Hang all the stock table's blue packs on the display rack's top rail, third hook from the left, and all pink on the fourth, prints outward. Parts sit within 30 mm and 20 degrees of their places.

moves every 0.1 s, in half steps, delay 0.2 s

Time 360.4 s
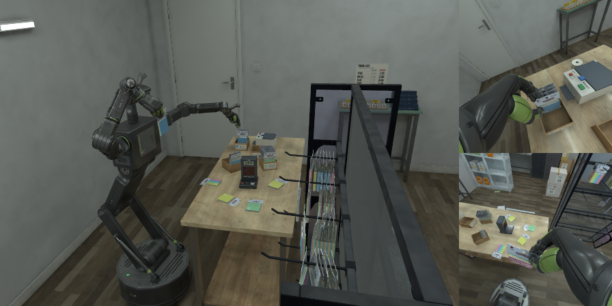C524 R401633686507588548591514461000t515539624i523550626m506551625r490543556l478542551e346644629 L504726894533594492478500402019t515470624i524436626m506436626r490460566l479461560e405683870

hold
hold
L499496498
hold
L498496496
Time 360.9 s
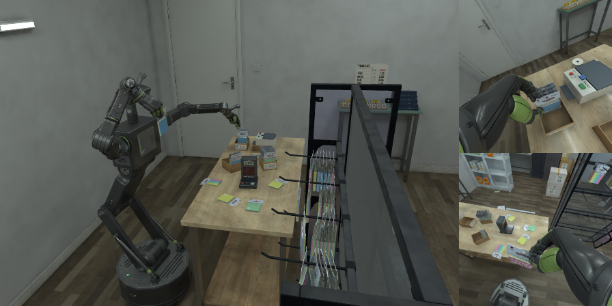C524 R401633686507587548591514461000t515539624i523550626m506551625r490543556l478542551e346644629 L504727894533594493478500402019t515470624i524436626m506436626r490460566l479461560e405683870

L498496496
hold
hold
L502516519500504500500
L504534535499510498500
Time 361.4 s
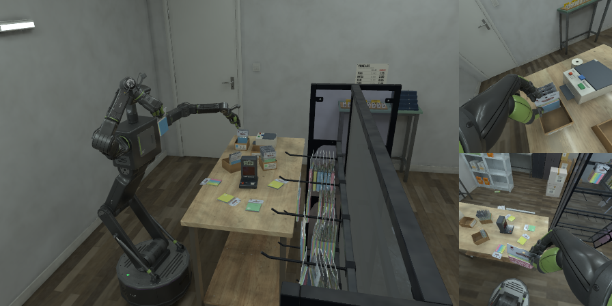C524 R401633686507588548591514461000t515539624i523550626m506551625r490543556l478542551e346644629 L504727893533594493478500402019t515470624i524436626m506436626r490460566l479461560e405683870

L504540531
L502534519
L500532511
L499530509
L499524509
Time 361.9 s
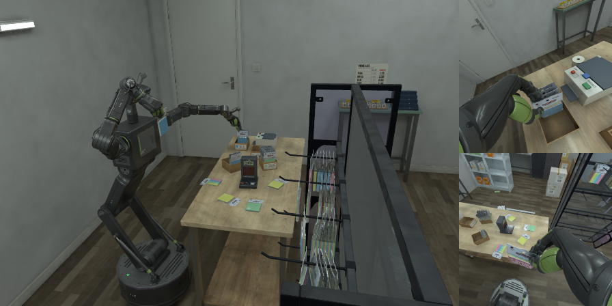C524 R401633687507588548591514461000t515539624i523550626m506551625r490543556l478542551e346644629 L506736900533594491474500404019t515470624i524436626m506436626r490460566l479461560e407683869

L499518507
L499508503
hold
L497496499
hold
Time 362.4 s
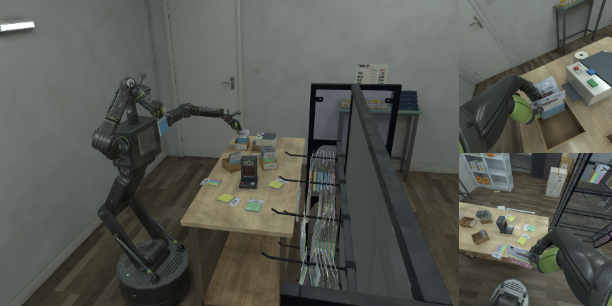C524 R401633686507588548591514461000t515539624i523550626m506551625r490543556l478542551e346644629 L506741902533594491474500403019t515470624i524436626m506436626r490460566l479461560e408684868

Lt500495500i500507499m500506499
L497496497
L498496494i500506500m500505500
L497496493t500496500i500504500m500504500
L497496493t500496500i500504500m500504500
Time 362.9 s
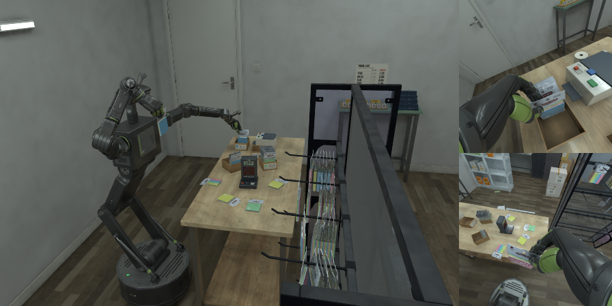C524 R401633686507588548591514461000t515539624i523550626m506551625r490543556l478542551e346644629 L506741902533594491474500403009t515466624i524442625m506442625r490460566l479461560e408684868

L495498493t500496500i500506500m500505500
Lt500496500m500505500
L497496497t500496500m500504500
L497496497t500498499m500500499
Lt500494497i499504498m500501498r500500498l500500499
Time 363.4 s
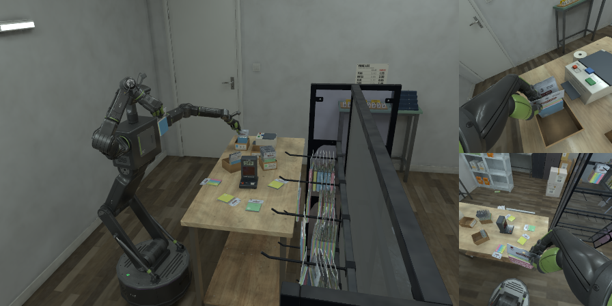C524 R401633686507588548591514461000t515539624i523550626m506551625r490543556l478542551e346644629 L506741900533594491474500403000t515462625i524448626m506448625r490460566l479461560e408684869

Lt501490496i498506497m500504497r500500497l501500497
Lt501489496
Lr500500497l501499497
L497484499r500500497l501499497
L497468499
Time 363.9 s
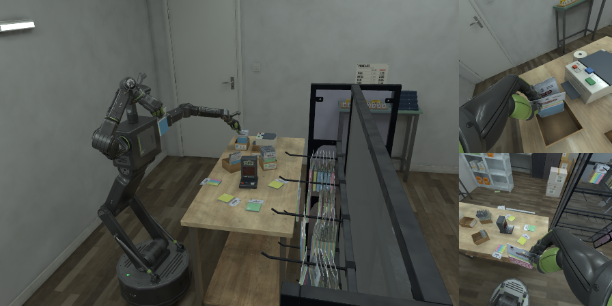C524 R401633686507588548591514461000t515539624i523550626m506551625r490543556l478542551e346644629 L506742900533594491474500403000t515460624i523449625m507448624r490460564l479461557e408684869

L497450497r500500497l500500498
L496434495
L498412494r500500497l500500498
Rt502511496m500497498 L499394494
L504388483498502501500
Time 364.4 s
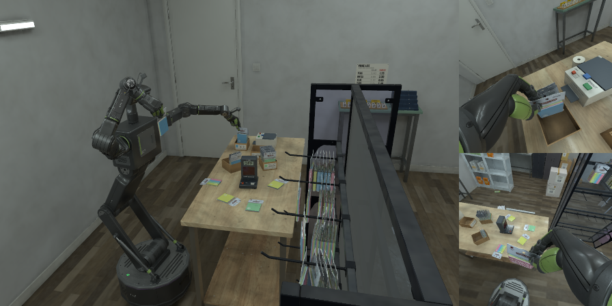C524 R401633686507588548591514461000t515539624i523550626m506551625r490543556l478542551e346644629 L506730900533594491474500403000t515460624i523449625m507448624r491460560l479460554e406683869

L507394466495506498500r499499498l500499499
L519416438491512495500
L531438409486518493500
L535452394482522493500
L533456393482522493500r500498499l500499499
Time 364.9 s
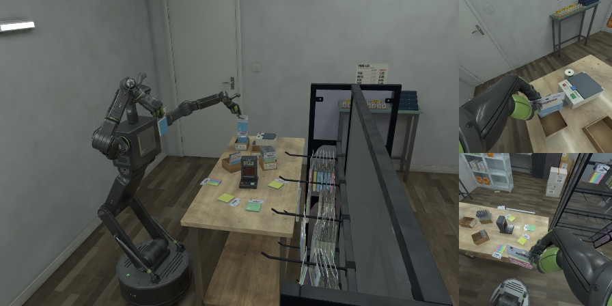C524 R401633686507588548591514461000t515539624i523550626m506551625r490543556l478542551e346644629 L509704889535592484468496405000t515460624i523449625m507448624r490459557l479459552e411680867

L524452392483524492500
L516446393483524492500
L511444393484524494500e520480485
L509444392484524494500e522478484
L500440392484526494500e518482486
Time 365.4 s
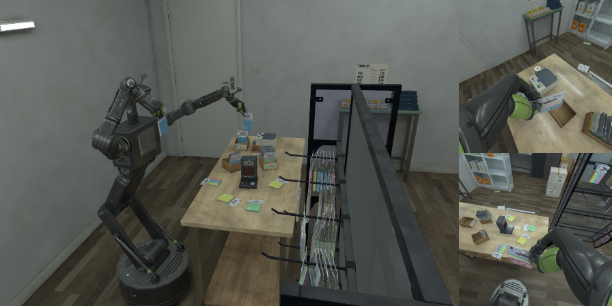C524 R401633686507588548591514461000t515539624i523550626m506551625r490543556l478542551e346644629 L517691860535586462448484416000t515460624i523449625m507448624r490457556l478458551e417677863

L490442394487526495500e516484487
L484438396487528495500
L480438398490528496500
L474438398490528496500
L466438399492528497500
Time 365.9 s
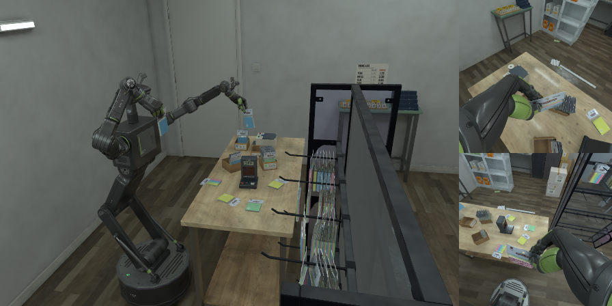C524 R401633686507588548591514461000t515539624i523550626m506551625r490543556l478542551e346644629 L515676830527578444428478434000t515460624i523449625m507448624r490457556l478458551e421672859

L459436402492528497500
L455436404492530497500
L447440405494530496500e514474481
L439442408496530495500e512472482
L433442413498532496500e510476483
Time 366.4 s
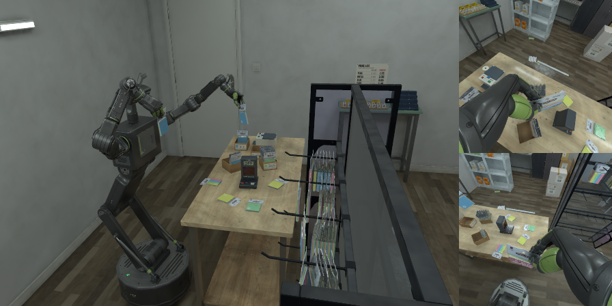C524 R401633686507588548591514461000t515539624i523550626m506551625r490543556l478542551e346644629 L507661806515574434414477455000t515460624i523449625m507448624r490457556l478458551e425668855

L428442413498532496500e516472476
L422446418501532497500e512474477
L415452423503532497500e508474479
L409454428505534496500
L406456431505534496500
